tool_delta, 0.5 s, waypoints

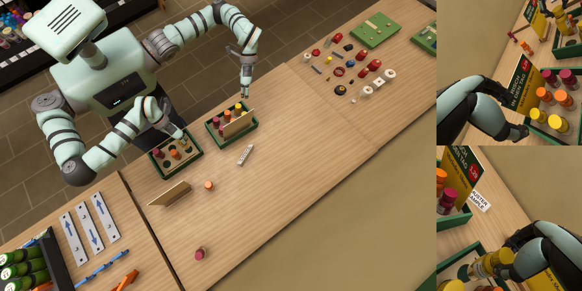R -206 768 296, 0 100 1, 77 0 -64, 23, tips 13 20 104, 18 55 105, 4 56 105. L 63 714 488, 0 100 0, 0 0 100, 45, tips 12 -10 104, 17 -68 106, 4 -68 105. Base. Camera 956, -6 95 32, 100 6 0

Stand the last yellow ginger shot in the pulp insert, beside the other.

R501500537499500507485t501517496i499489497m500494498 L500501500500500500501t500500500i500500500m500500500 B500500500
